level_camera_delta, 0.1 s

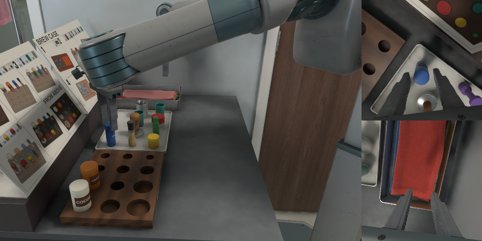R -62 428 1314, 0 100 0, 3 0 100, 39. L -238 483 906, 0 100 0, -68 0 73, 48. Base. Camera 571, 1 46 89, 100 -1 0

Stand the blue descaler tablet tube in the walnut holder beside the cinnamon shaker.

R500500500 L500507499 B500500500
